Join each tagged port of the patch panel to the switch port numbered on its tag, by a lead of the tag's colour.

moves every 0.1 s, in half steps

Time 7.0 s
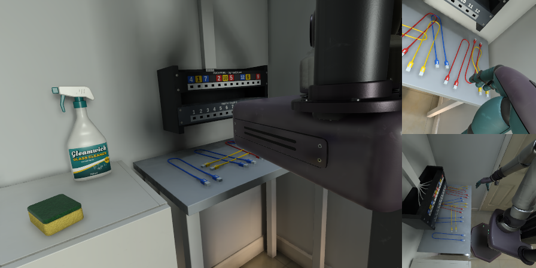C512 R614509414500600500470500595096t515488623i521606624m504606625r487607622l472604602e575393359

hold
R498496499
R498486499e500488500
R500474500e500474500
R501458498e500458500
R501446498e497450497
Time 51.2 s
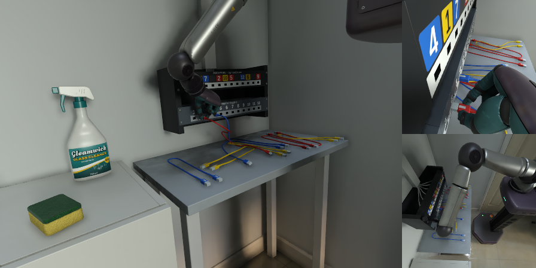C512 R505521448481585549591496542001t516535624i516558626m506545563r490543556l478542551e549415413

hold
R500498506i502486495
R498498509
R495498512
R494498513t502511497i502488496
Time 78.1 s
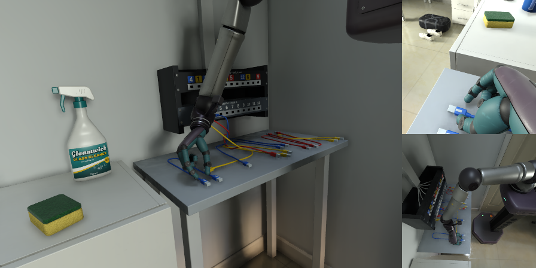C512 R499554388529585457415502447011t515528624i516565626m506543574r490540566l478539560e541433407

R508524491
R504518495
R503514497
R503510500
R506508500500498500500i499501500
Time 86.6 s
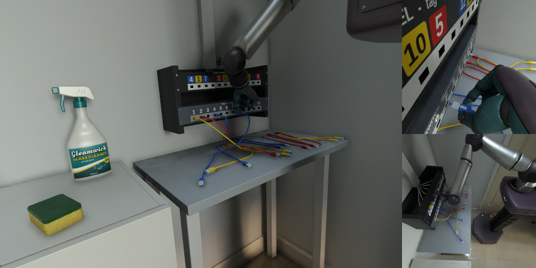C512 R540521468474587542585500553002t516535625i516558626m507545563r490543556l478542551e592415437

R498502506500492500500
R498500506500494500500
hold
hold
hold
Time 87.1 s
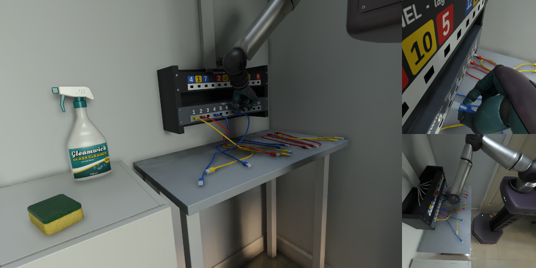C512 R539521469473587541583500556002t516535625i516558626m507545563r490543556l478542551e592415437

hold
hold
hold
hold
R502498501
R500498503
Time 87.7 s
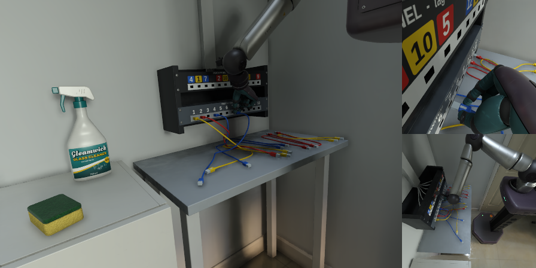C512 R539521469473587541583500556002t516535625i516558626m507545563r490543556l478542551e592415437

R499498504
R499500504
R496500505
R498500506
hold
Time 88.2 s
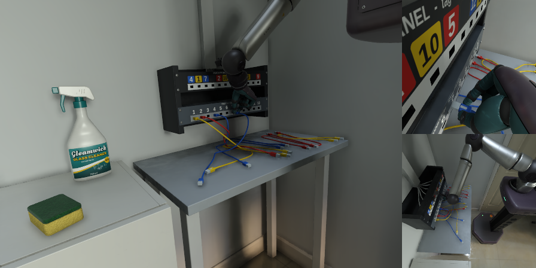C512 R538521470473587541583500556002t516535625i516558626m507545563r490543556l478542551e592415437

R500498503t501513495i502486495
Rt501512496i502488496
hold
Rt502512496
hold
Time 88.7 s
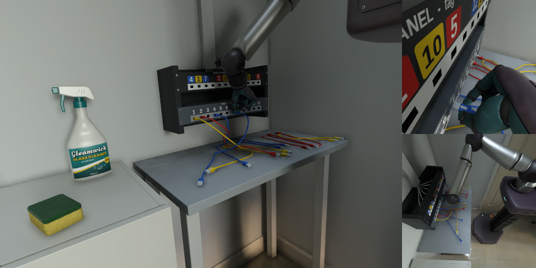C512 R538521471473587541583500556001t515535624i516558626m507545563r490543556l478542551e592415437

R500498500t502513496i503486495
R499498504
R495498509i502486495
R494498510t502515495i502485494
R494498510t501508498i501492498
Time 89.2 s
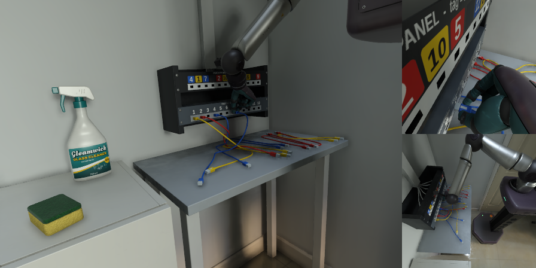C512 R538521471473587541583500556001t515535624i516558626m507545563r490543556l478542551e591415437

Rt501500500i501500500
R499498502t501497500i500502500
R501500498t502495500i500504500
R502500494t501496500
R505498494t500498500i499504500m500500501e506506502
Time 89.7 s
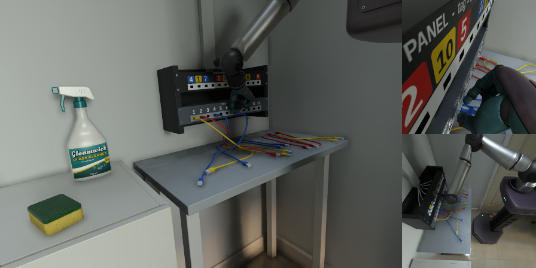C512 R537521472473587541583500556008t516531624i517562626m507545563r490543556l478542551e591415437

R507498492503502503500i499501499m500500502r500499502l500500503
R506502490509504505500t500501500m500499504r500498506l500499503
R508506485515508510500m500499508r500498504l501498506
R509508481519510512500m500499505r500498506l500499503
R512508481522512514500r500499505l500500503
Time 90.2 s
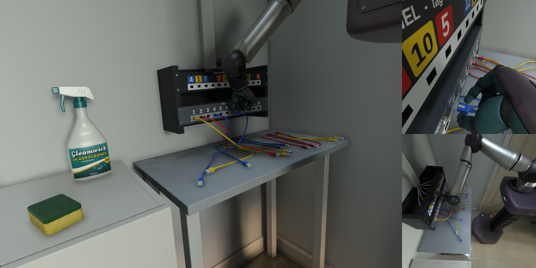C512 R538521470471583548585500553007t516531624i516563625m507543570r490541561l478540556e591417438

R510506480523512513500m499500502r500499505l500500502
R510506480523512513500r500500502
R509506481522512511500t499500500m500500502r500500501
R506504487516508509500m500500502l501500501
R505502491510504506500m500500502
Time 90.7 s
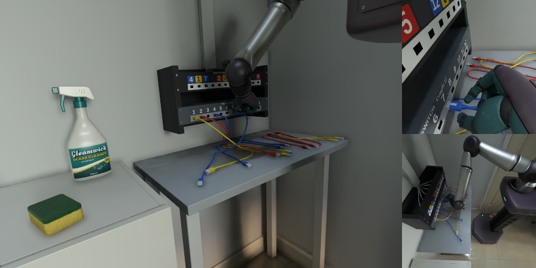C512 R540522467468572562589500546007t515531624i516564625m506543572r490540566l478540558e587422437

Rm500500502l500499501
Rl500499501
hold
hold
Rt500504500i500495500
hold
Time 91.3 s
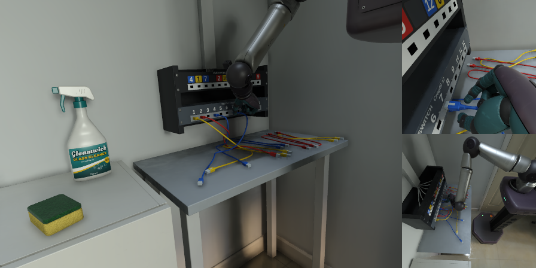C512 R540522467468570564589500545007t515531624i516563625m506543574r490540566l479539560e587422437

Rt500505500i500495500
Rt500504500i500495500
Rt500504500i500495500
Rt500504500i501494500
hold
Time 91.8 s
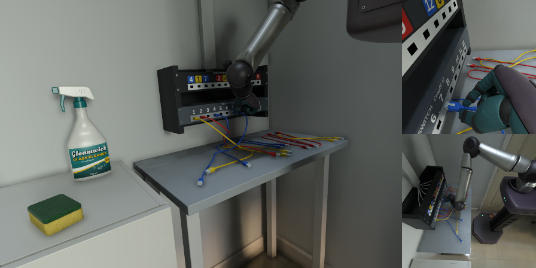C512 R540522467468570563589500545000t515537625i516556626m506543574r490540566l479539560e587422437

Rt501510497i502488496m500500499r500500499l500500499
Rt502519493i504480492m500500497r500500497l501500497
Rt502523491i504477490
R497498503t502523491i504477490m500500497r500500497l501501497
R493498508m500500497r500500497l501501497
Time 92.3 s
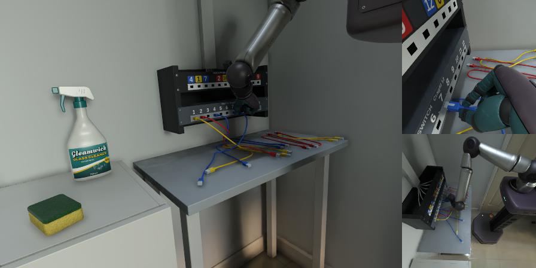C512 R540522467468570563589500545000t515539625i516554626m506543571r490540563l479539557e587422437

R488496514500502500500t503525489i505475488m500500497
R483496520t503527488i505472486m500500497r500500497l500500498
R480494523t503529486i505470484m500500497r500500497l500500498
R479494524m500500497l500500498
R478494526m500500497r500501498l500501498
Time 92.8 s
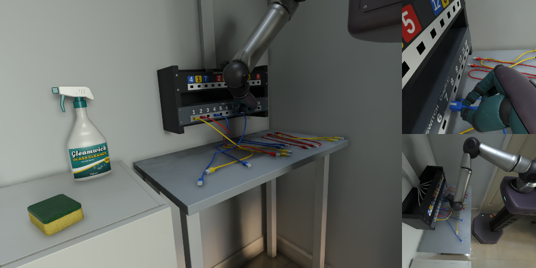C512 R538522469469571563590500544000t513541623i516556627m506543566r491540559l479540553e586423437

R476494527
R476494527
Rt507525489m500501498r499501499l500501499
R483496522503496503500t507522490i506470486m500501500r499501500l500501500
R491498513t505508496i503484493m500501503r500500503l500500502
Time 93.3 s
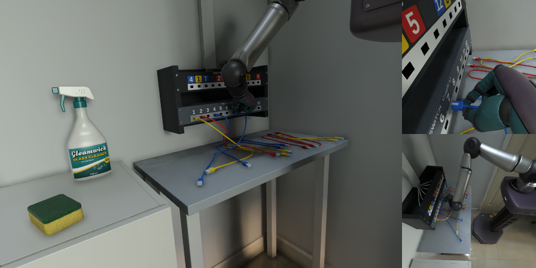C512 R538522469470572563590500543000t511543623i516558627m507544563r490541557l478541551e585423437

R499500504t504493501i500500498m500499509r500499504l500499503
R507500495t504487502i500506499m500500506r500499508l501498506
R511500491t504486502i499506499m500500503l500499503
Rt502489501i499506499m500500502
Rt500497500m500499503l500500502
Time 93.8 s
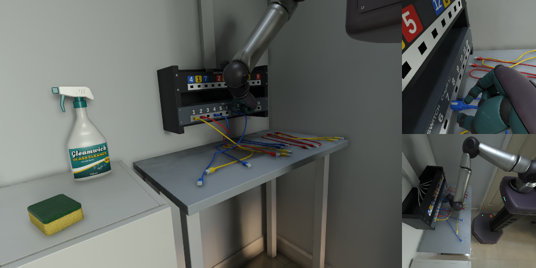C512 R538522469468571563589500545009t515529624i515563625m507544571r490540565l478540557e586422437

Ri500501500
Rt499502500i500499501
hold
Rt500501500l500499501
hold
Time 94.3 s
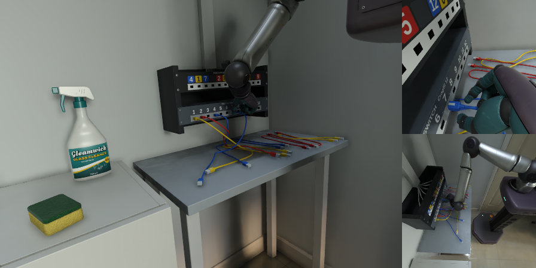C512 R539522468468570563589500545008t515530624i515564626m507543574r490540566l478539559e586422437

R507488492
R516468479l501500500e516480500
R528454468503490503500
R539450459507472504500
R544458462512452508500
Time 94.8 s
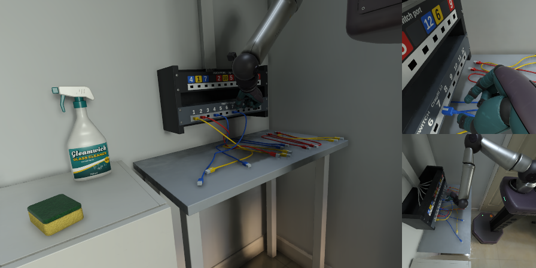C512 R543515463462569562585500552008t515530624i515564626m507543574r490540566l479539559e590417437

R546474469513438509500
R544492475514428512500t500498500i500502500
R541502478512424513500e578476505
R540508479508418515500i500501500
R540510482507416517500
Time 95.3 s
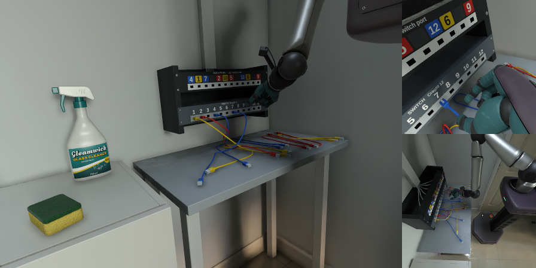C512 R550514459430559540550500587011t515528624i515565626m507543574r490540566l479539559e603409438

R540514482505412515500
R540518482504410514500
R539520486502406510500
R537522488501406508500e568502493
R538526491500406506500e538512499
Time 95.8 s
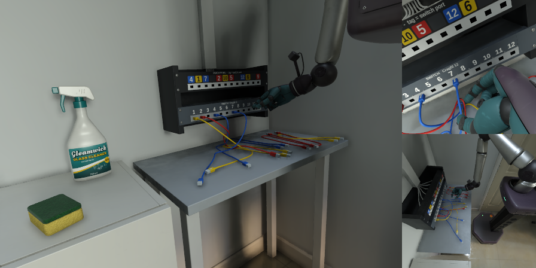C512 R556517454414551491490500599011t515528624i515565626m507543574r490540566l479539559e622408437

R536528492500406503500
R532530494500404500500
R528530493500404497500
R525530490501404496500
R523530489502404494500
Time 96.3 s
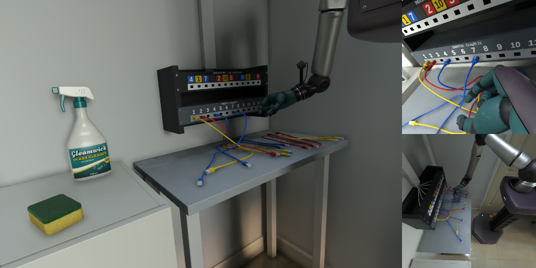C512 R562523451437551441431499573011t515528624i515565626m507543574r490540566l479539559e618414439

R522530487504406493500
R519530487507406492500
R515532489512408492500
R512534489519412493500
R508534491524416494500e429548496
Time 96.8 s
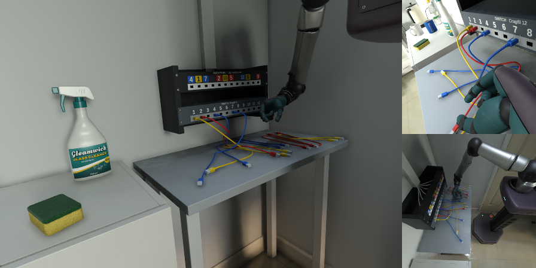C512 R567530449486559420402500518011t515528624i515565626m507543574r490540566l479539559e602427441

R508534491528420498500e437536493
R507534492531424501500
R507534492534430503500
R505534494534434506500
R507536492532438509500e441506485
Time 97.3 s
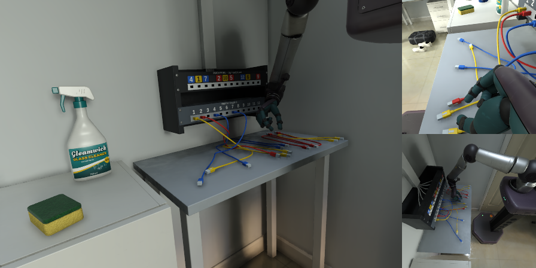C512 R570538448522575438405501468011t515528624i515565626m507543574r490540566l479539559e590431439

R509540492529444512500e444510485
R511548491526452513500e444514482
R511552488520464510500e452524485
R510554485512478505500e464536487
R509546487
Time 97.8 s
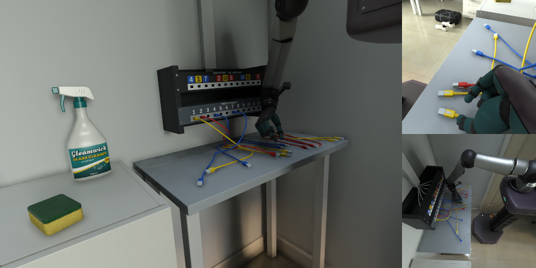C512 R572548447532584457418501443011t515528624i515565626m507543574r490540566l479539559e580435436

R507528492502496501500
hold
hold
hold
hold
R513504482502496501500
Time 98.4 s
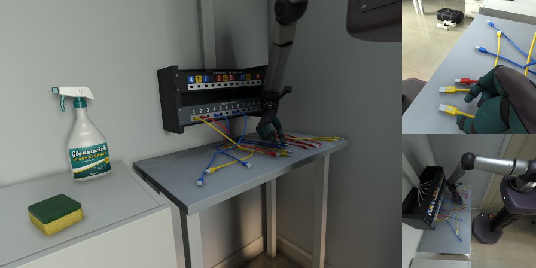C512 R573551446531585457418501442011t515528624i515565626m507543574r490540566l479539559e579438436

R522512469503492503500
R523520465504492501500
R519526472
R513526482502496501500
R506524490
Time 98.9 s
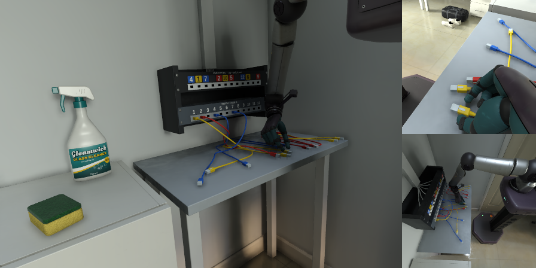C512 R576555441532586460421501439011t515528624i515565626m507543574r490540566l479539559e578438435

R504520495
R501516498500500500500
R501510498
hold
Rt500505500i500495500
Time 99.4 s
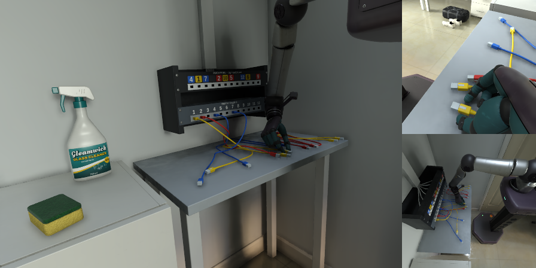C512 R576557441532586460421501439011t516528624i516565626m507543574r490540566l479539559e578440435

Rt499505500
Rt499505500i500494500
Rt499505500i500493500
Ri500493499
Rt499505500i500491499
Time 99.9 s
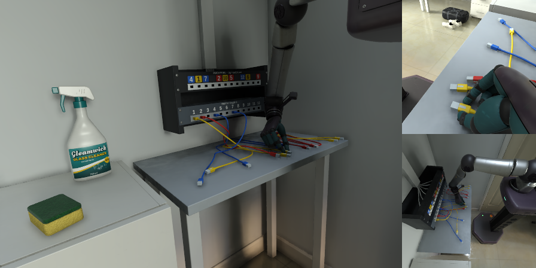C512 R576557441532586459421500439003t516534625i516561627m507543574r490540566l479539559e578440435

Rt499501500i500493499
Rt500508497i501488496r500500499l500500499
Rt501515494i503481492m500500497r500500497l500500498
Rt501520492i503477490l501500497
R506506500i503479491m500500497r500500497
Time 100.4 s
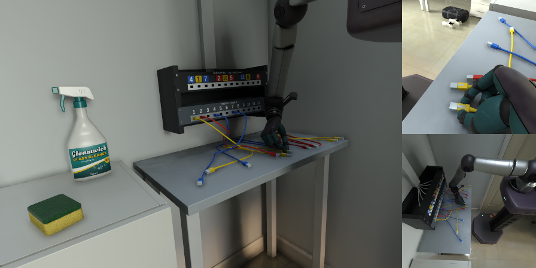C512 R576557441532586460421501439000t517536624i525557626m507543571r490540563l479539557e578440435

R504498498m500500497r500500497l501501497
R501490498t501517494i492479491m500500497
R499482502t503517494i494478490m500500497r500500497l500500498
R497478503t506517494m500500497r500501497l500500498
R499476502t510513496i496486494m500500497l500500498
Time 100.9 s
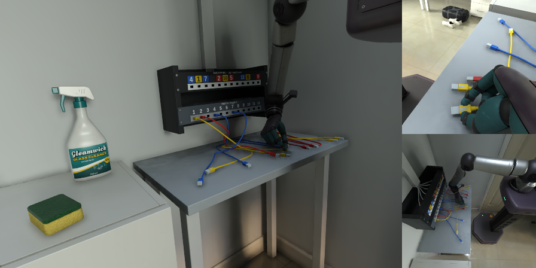C512 R576555442532586460421501439000t512535624i518556626m507543567r490541559l479540553e578438435

R498480499t509508498i498491497m500500497r500501497l500501498
R498488499t507510497i500492497
Rm500501498r500501498l500501499
Rt500510497l500501499
hold
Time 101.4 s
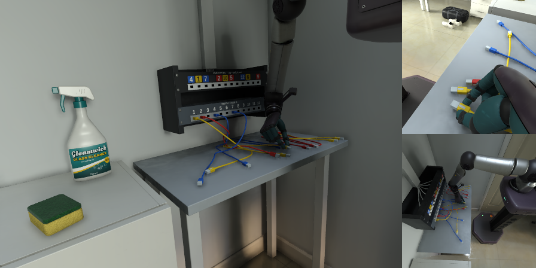C512 R576553442532586460421501439002t519534624i516558626m507544563r490542556l478541551e577436435

Rm500501499r499501499
hold
hold
R501474498497500497500e503482503
R500450500494502495500t499511497i501488496r500501500
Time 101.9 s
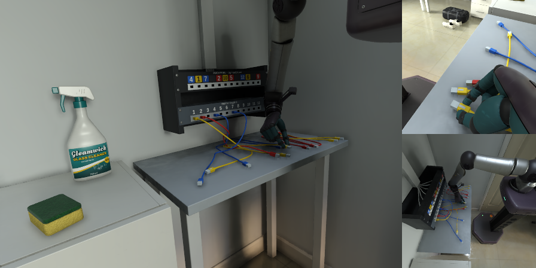C512 R576551442533585459421501439002t518534624i516558626m507545563r490542556l478541551e577436435

R496430505490516494500i502488496
R489426506487534494500
R486436509485550492500t500512496
R484448510486558495500
R484460510487562497500
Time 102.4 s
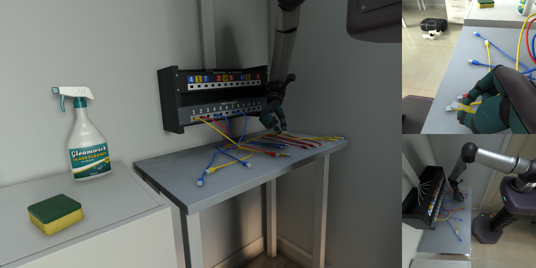C512 R573538443524580445408501462002t517535624i516558626m507545563r490543556l478541551e581427436

R482466508486564498500
R482468508487566499500e550472512
R482470511486568501500
R482472508487568502500
R482474508487570502500
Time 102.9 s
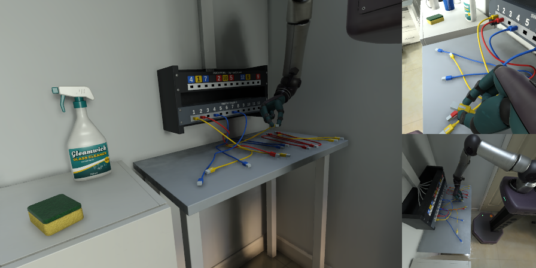C512 R568532444495574433400499507002t516535624i516558626m507545563r490543556l478541551e590420438

R481476507488570505500
R481476507488572505500
R482476505489572506500
R482476505489572506500e555460498
R482476503492572506500
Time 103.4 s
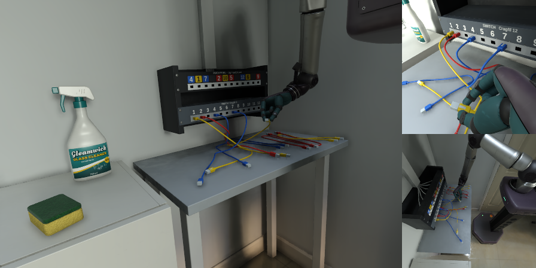C512 R562527446459567438416499554002t516535624i516558626m507545563r490543556l478541551e599413438

R479476503493572508500
R479476503496572507500
R477476501496572507500
R479476500496572507500
R477476499498572506500
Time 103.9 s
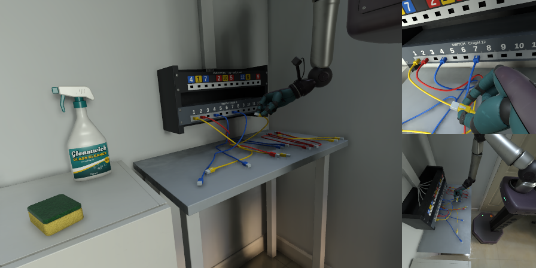C512 R557522448431563465452497588002t516535624i516558626m507545563r490543556l478541551e609407437

R476476500499572504500
R473478500500574503500
R473478500500574500500
R473480500500572500500t500512496i502486495
R475482502500570497500
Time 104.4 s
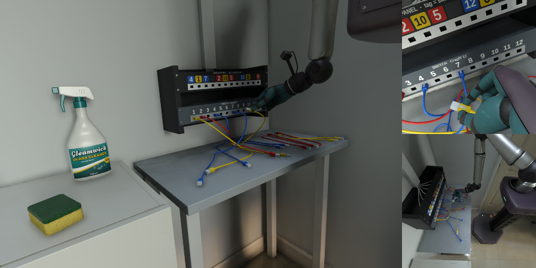C512 R550518450421561502501497600002t516535624i516558626m507545563r490543556l478541551e609405437

R473484503501570496500t500515495i502484494
R472486505500568494500t502517494i503482493
R470488503501564493500t502519493i503480492
R472490505499560492500t503521492i504477491
R473492506498558490500t503523491i504475489
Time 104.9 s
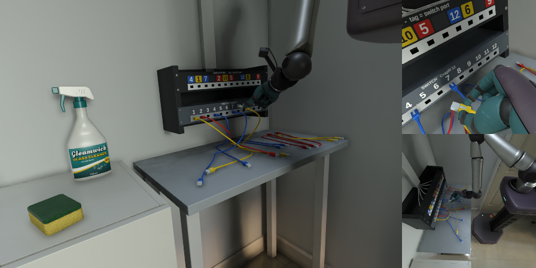C512 R544515453432564536543496590001t515535624i516558626m507545563r490543556l478541551e596407436

R474494509495554490500t503520492i504479491
R472496510494550489500t502518493i503481492
R472500513492544488500t502511497i502488496r500500499
R473502516489538485500
R472508520486530482500
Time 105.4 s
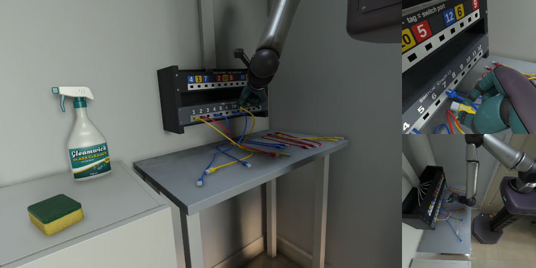C512 R539515456452571551569494572002t516534624i516558626m507545563r490543556l478541551e586408434

R473512524483522480500
R476516527482512481500
R478518528482506481500
R481520528480502483500
R483518525483500483500
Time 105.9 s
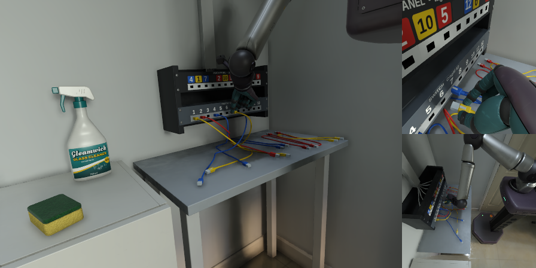C512 R535519461466583545573493568002t516534624i516558626m507545563r490543556l478541551e582409433

R490510518488500489500
R495504509
R500500503
hold
hold
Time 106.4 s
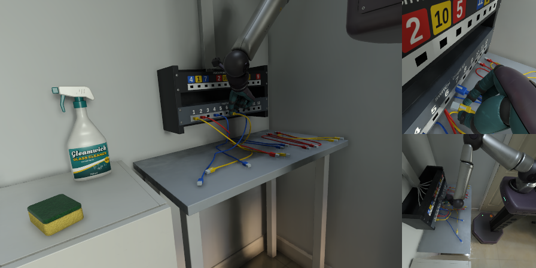C512 R534521463469586542573493568002t516534624i516558626m507545563r490543556l478541551e582410433

hold
R503498500500504500500
R503498500499508502500
R500500500499512502500
R502500501497512503500
R502500501497514503500
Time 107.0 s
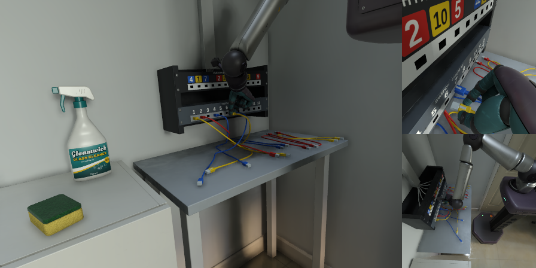C512 R534521463471586542577494564002t516534624i516558626m507545563r490543556l478541551e581410433

R502498501497512503500
R499498504
R496498507
R498500506500502500500t500512496i502488496
hold
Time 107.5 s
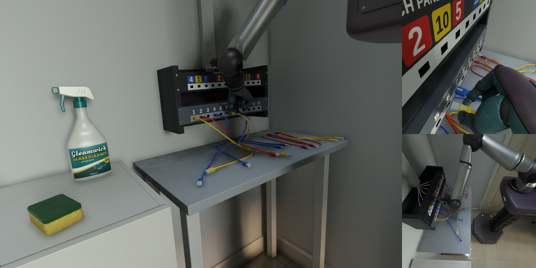C512 R533521465472586543580496560002t516534624i516558626m507545563r490543556l478541551e581411433

R500500500
hold
hold
R501498498500504500500
R501498496499508502500
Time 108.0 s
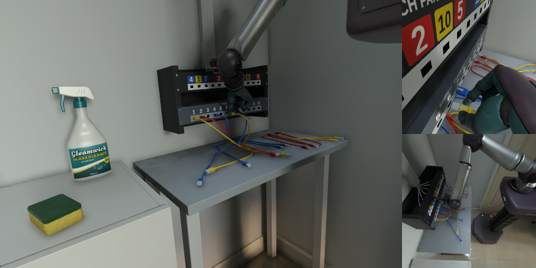C512 R533521465473586543580496559002t515535624i516558626m507545563r490543556l478541551e581411433

R501496496497512503500
R501496496497512503500
R501498498
R500498503
hold
